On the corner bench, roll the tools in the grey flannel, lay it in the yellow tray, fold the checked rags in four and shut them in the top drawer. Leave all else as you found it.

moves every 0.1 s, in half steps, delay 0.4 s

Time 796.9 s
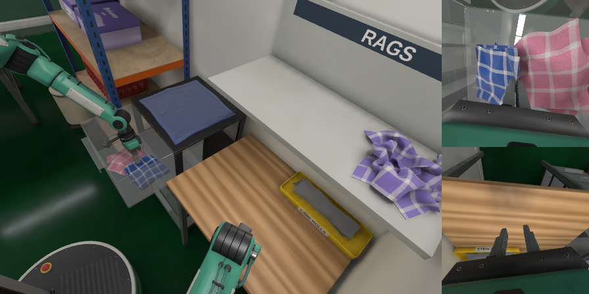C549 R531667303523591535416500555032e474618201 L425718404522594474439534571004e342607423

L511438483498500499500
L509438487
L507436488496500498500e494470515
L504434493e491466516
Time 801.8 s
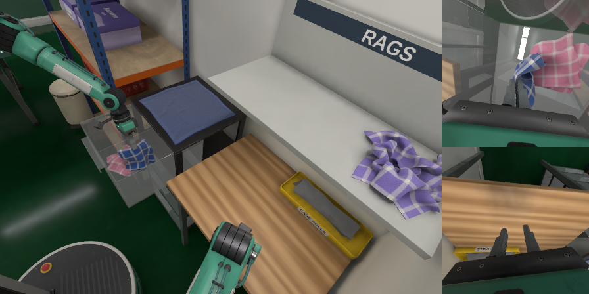C549 R531667303523591535416500555032e474618201 L428690401525592470440539570004e334593429

L522526473499500497500e528524490
L520528472
L521528475
L518528476498500499500
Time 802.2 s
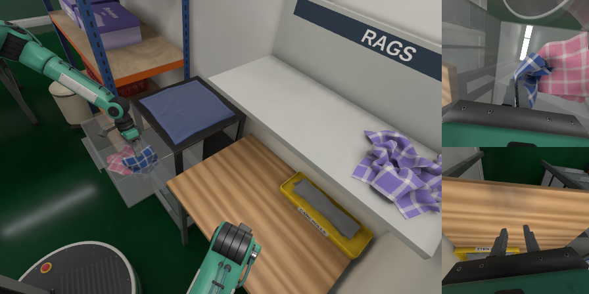C549 R531667303523591535416500555032e474618201 L432698397527591468440541569004e338599427

L518528476
L519530474497500496500
L518530476
L518530476
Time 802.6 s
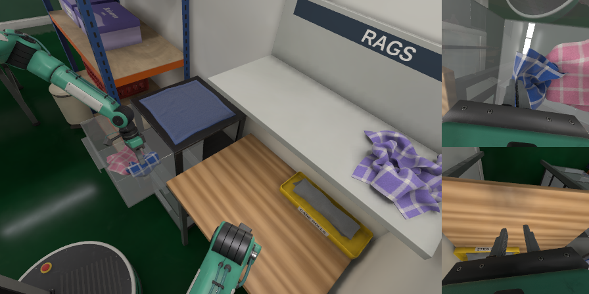C549 R531667303523591535416500555032e474618201 L436704391528591468441542569004e344604424

L520528477498500499500
L520530477
L516530479
L511526483
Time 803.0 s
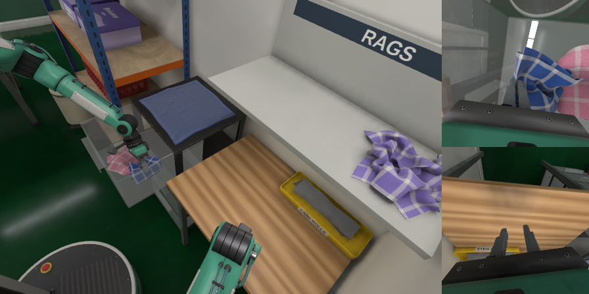C549 R531667303523591535416500555032e474618201 L440711387529590466442544568004e348610421

L506518489
L502508492
hold
L498498499
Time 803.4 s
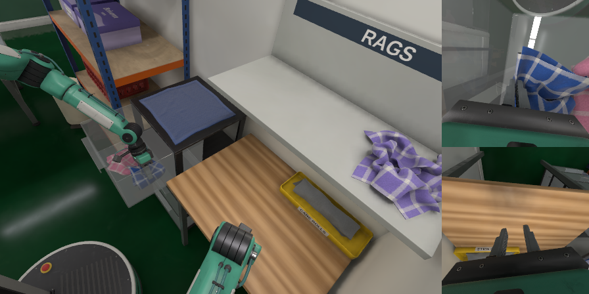C549 R531667303523591535416500555032e474618201 L444718382529589465442545568004e353616416

hold
hold
hold
L502506496
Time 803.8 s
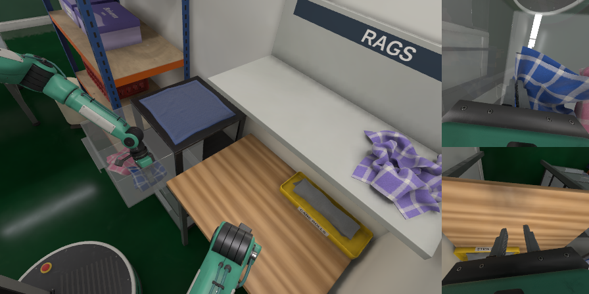C549 R531667303523591535416500555032e474618201 L445720380529589466442545568004e354617415

L505514491500500500514
hold
L500502496
hold
L498498499501500498516
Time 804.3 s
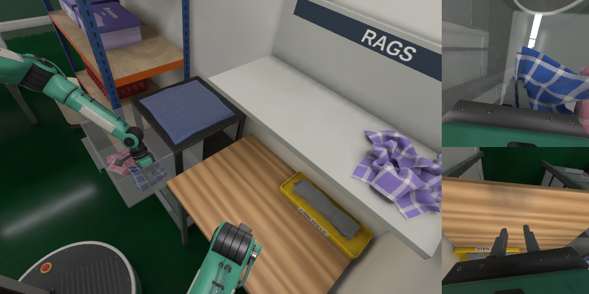C549 R531667303523591535416500555032e474618201 L445720381529589466442545568004e355618414

L498494499
L496490503
L495480504
L493468508
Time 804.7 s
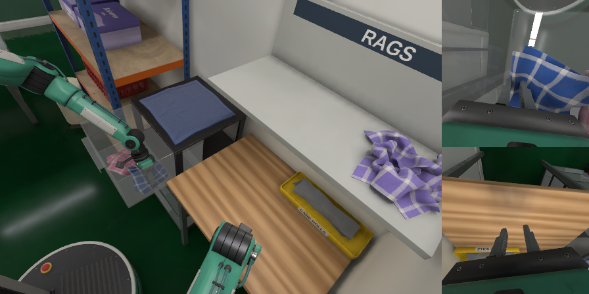C549 R531667303523591535416500555032e474618201 L446722380529589466442545568018e356619413

L487456511
L485446515500500500503e483466527
L482444515501500503500
L481444517503500504500
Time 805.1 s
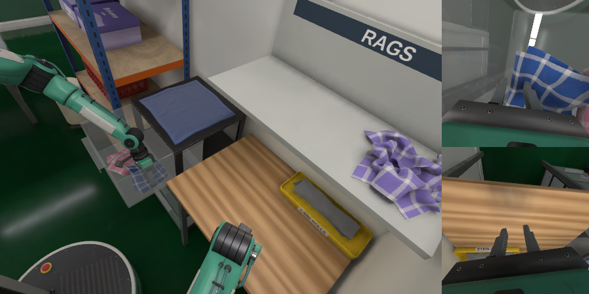C549 R531668303523591535416500555032e474618201 L446720380530589466442545568034e354618415

L480446516503500504500
L481444519504500502500
L481446519505500503500
L481448517504500505500
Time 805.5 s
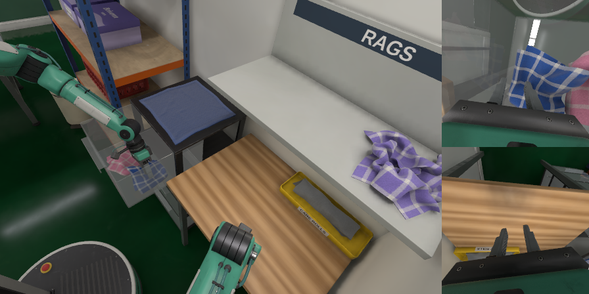C549 R531667303523591535416500555032e474618201 L443710383529590466442545568037e350611420

L484458512503500504500
L489468508
L494484503
hold
